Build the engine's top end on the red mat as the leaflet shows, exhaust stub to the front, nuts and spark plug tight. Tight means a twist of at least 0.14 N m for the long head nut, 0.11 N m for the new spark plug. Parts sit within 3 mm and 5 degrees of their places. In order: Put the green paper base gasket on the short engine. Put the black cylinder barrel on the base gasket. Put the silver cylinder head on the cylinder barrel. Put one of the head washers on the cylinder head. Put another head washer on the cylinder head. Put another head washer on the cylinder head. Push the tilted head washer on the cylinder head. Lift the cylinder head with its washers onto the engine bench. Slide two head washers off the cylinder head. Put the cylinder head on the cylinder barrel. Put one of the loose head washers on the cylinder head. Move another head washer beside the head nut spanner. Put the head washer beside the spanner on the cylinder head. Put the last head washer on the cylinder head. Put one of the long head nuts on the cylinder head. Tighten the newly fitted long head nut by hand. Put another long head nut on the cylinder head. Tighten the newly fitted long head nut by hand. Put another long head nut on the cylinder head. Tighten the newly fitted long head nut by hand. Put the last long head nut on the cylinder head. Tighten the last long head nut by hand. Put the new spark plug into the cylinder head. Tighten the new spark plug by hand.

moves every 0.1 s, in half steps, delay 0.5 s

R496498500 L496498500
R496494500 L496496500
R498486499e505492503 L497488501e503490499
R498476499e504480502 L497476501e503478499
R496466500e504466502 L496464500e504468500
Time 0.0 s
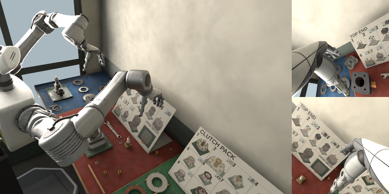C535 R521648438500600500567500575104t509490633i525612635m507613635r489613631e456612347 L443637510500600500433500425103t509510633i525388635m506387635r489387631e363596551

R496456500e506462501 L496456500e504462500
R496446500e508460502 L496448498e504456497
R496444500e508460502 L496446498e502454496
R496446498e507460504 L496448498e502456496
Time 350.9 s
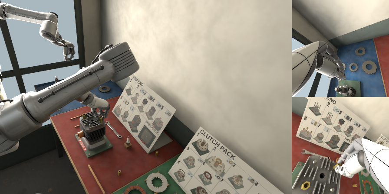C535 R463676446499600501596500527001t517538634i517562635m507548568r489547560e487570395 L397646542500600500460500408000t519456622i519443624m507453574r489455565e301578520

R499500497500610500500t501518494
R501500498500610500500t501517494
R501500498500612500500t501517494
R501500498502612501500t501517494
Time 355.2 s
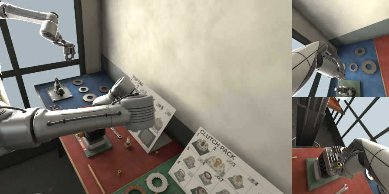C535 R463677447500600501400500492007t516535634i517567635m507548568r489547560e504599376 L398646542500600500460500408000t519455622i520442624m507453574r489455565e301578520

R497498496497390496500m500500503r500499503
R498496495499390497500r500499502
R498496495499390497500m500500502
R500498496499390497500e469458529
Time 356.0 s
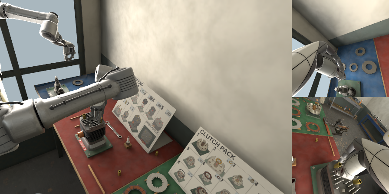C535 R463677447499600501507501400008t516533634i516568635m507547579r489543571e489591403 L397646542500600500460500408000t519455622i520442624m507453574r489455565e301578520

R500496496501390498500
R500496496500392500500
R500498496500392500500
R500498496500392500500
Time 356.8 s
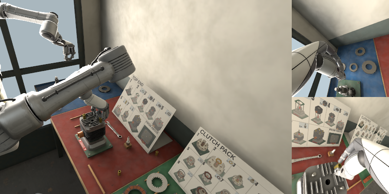C535 R463677447500600500600500506007t516533634i516567635m507547580r489543571e487573397 L397646542500600500460500408000t519455622i520442624m507453574r489455565e301578520

R501496494502438501500
hold
R501498498
hold
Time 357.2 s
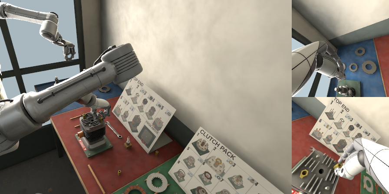C535 R463677447500600499567501574007t516533634i516567635m507547580r489543571e493566382 L398646542500600500460500408000t519455622i520442624m507453574r489455565e301578520

Rt500502500i500499500
Rt501505500i501496500
hold
R499500497500502500500t501504500i501496500
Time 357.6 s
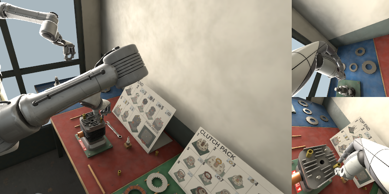C535 R463677446500600500535500594007t516533634i516567635m507547580r489543571e494564377 L398646542500600500460500408000t519455622i520442624m507453574r489455565e301578520

R499500497500508500500t500499500i500496500
R499500497500528500500i500496500
R499500497500552500500t501506498i500496498e492514537
R497500496500578500500t501513496i501490496m500500497r500500497
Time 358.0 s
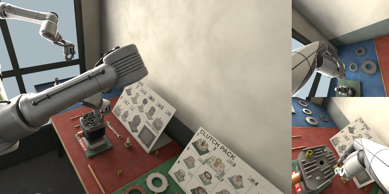C535 R464677446500600500535500594005t516535634i517566635m507547580r489543571e495564376 L397646542500600500460500408000t519455622i520442624m507453574r489455565e301578520

R497498496501598498500t502519494i503485494
R496498498501608498500t502518494m500500496r500500497e469532585
R496498498499608497500t502518494m500500497r500500497
R498498499499608497500t502517494m500500497r500500497
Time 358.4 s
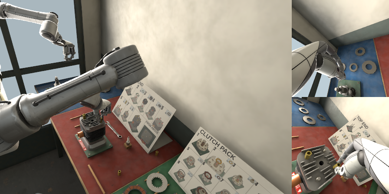C535 R464677446500600500548500588003t516535635i517562636m507547580r489543571e494566379 L398646542500600500460500408000t519455622i520442624m507453574r489455565e301578520

R497498501498610499500t501517494m500500497r500500497
R497498501500610500500t501517494m500500497r500501497
R499498502500608500500t501517494m500500497r500501497
R499500502501608498500t502516495m500500497r500501497e492544528
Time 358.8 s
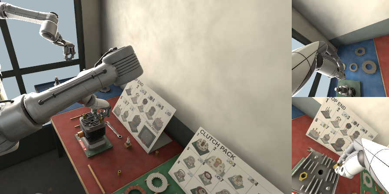C535 R463677446499600501593500537001t516537634i518561635m507547576r489543568e489572394 L398646542500600500460500408000t519455622i520442624m507453574r489455565e301578520

R499498502498608499500t502516495m500500497
R501498503500610500500t502516495m500500497r500501498
R502500501500610500500t502516495i502484494m500501498
R503498499500608500500t502515495m500501498r500502499
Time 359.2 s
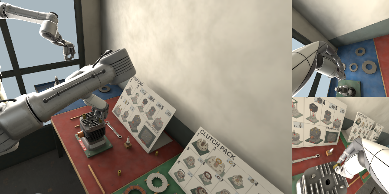C535 R463677446500600500595500470000t516538634i518562635m507547573r489543565e486579402 L397646542500600500460500408000t519455622i520442624m507453574r489455565e301578520

R503498499502608501500t502515495i502483493
R503500499503610499500t502515495
R503500499503610499500t502515495e537530451
R503498499502610501500t502515495i502484494
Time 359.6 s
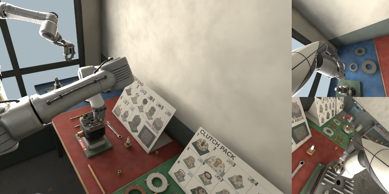C535 R463677446501600500538499408000t517539634i518563636m507547569r489545561e487591405 L397646542500600500460500408000t519455622i520442624m507453574r489455565e301578520

R503498499502610501500
R504498497502610501500
R504498497502610501500e539508412
R502500496502610501500
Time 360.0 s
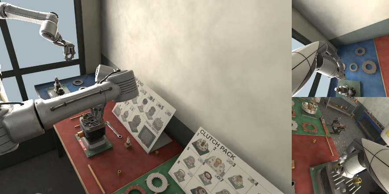C535 R463677447501600499463500407000t517539634i518563635m507548567r489547560e494598397 L398646542500600500460500408000t519455622i520442624m507453574r489455565e301577520

R502498496502610501500
R502498496504610502500
R503500495504610500500
R500498496504610500500e505444435
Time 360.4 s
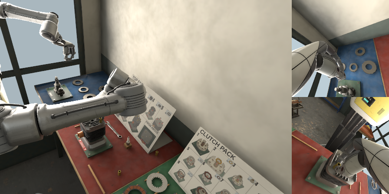C535 R463677447501600499413500451000t517539634i518563635m507548567r489547560e501600385 L398646542500600500460500409000t519455622i520442624m507453574r489455565e301577520

R500498496504600502500
R500498496504562502500
hold
R499498497502504501500 Lt501497499i500503498
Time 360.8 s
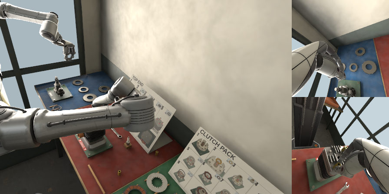C535 R463677447500600498407501536000t517539634i518562635m507548567r489547560e507596362 L398646542500600500460500408000t519455622i520442624m507453574r489455565e301578520

hold
Rt501511497i501489496
Rt500503499i500497499 Lt500498499i500502499
R499498497501494498500t500499500i500501500
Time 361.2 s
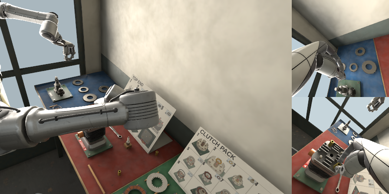C535 R463677447500600500440500580001t517538634i518562635m507548567r489547560e506585358 L397646542500600500460500408000t519455622i520442624m507453574r489455565e301578520

R499498497500472500500
R499500497500448500500t500499500i500501500
R499500497500422500500i500501500
R499500497500402500500t500497500i500503500
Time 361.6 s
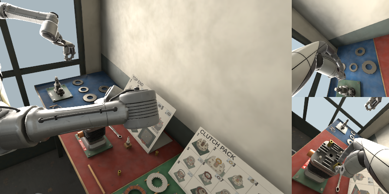C535 R463677447499600500441500580001t516538634i518562635m507548567r489547560e506585357 L398646542500600500460500408000t519455622i520443624m507453574r489455565e301578520

R498500499500394500500
R498498499498392499500i500502499
R498498499498390499500i500500499
R496498498498390499500i499500500m500499506r500498505
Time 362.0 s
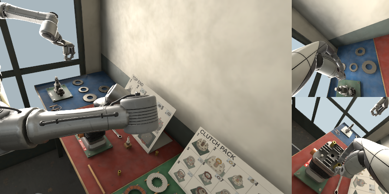C535 R463677447500600500422500563004t516536634i518564636m507548567r489547560e508595359 L397646542500600500460500408000t519455622i520443624m507453574r489455565e301578520

R497498496498392499500r500499506
R499498497499392497500i499500501m500500507r500499506e453482595
R499498497499390497500i499500500m500500505r500499505
R499498497498390495500m499501504r500498505
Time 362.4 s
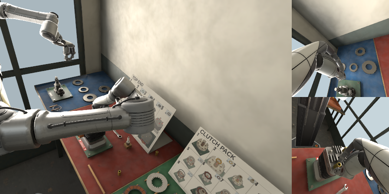C535 R463677447500600500400500502008t516534634i518567635m507548567r489547560e506601371 L398646542500600500460500408000t519455622i520443624m507453574r489455565e301578520

R499496497498392495500m499500502
R500498496499392497500m500500502
R501498494499390497500m500500502
R501498494499390497500m500500502
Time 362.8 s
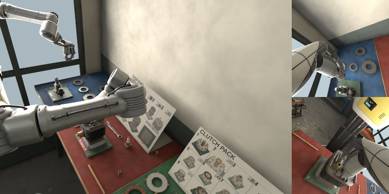C535 R463677447499600501428500431008t516533634i517568636m507547573r489545566e499601389 L398646542500600500460500408000t519455622i520443624m507453574r489455565e301578520

R500498496500390496500m500500502e475454521
R502498496502390496500
R501498498501392498500
R502498496501392498500e496452487
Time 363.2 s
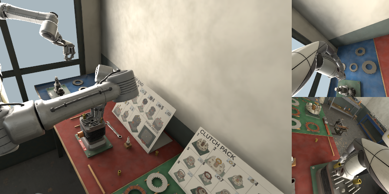C535 R463677447499600500507500400008t516533634i516568635m507547578r489543571e489593403 L397646542500600500460500408000t519455622i520443624m507453574r489455565e301579520

R502498496501392498500
R500496496500390500500
R500496496500390500500
R502496496502392501500e526462437
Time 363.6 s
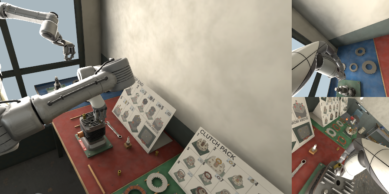C535 R463677446500600500569500427008t516533634i516568635m507547580r489543571e486586405 L397646542500600500460500408000t519455622i520443624m507453574r489455565e301578520

R501498498502392501500 Lt500499499i500502499
R499498497502392501500e531468419
R500498496502392501500
R500496496504402502500
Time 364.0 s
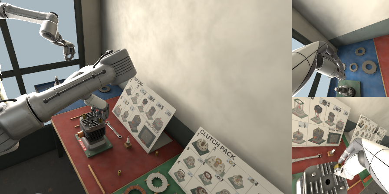C535 R463677446500600499600500506008t516533634i516568635m507547580r489543571e489575397 L397646542500600500460500408000t519455622i520443624m507453574r489455565e301578520

R500496496504438502500
hold
hold
Rt500501500
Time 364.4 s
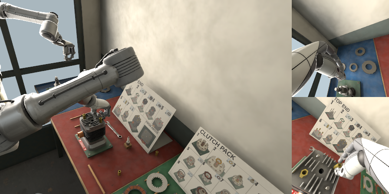C535 R463677447500600499567500575008t516533634i516568635m507547580r489543571e494568382 L398646542500600500460500408000t519456622i519443623m507453574r489455565e301578520

Rt501504500i501497500
R500498496499502502500t501505500i501495500 Lt501498500
Rt501505500
R499500497500506500500t500500499i500495500
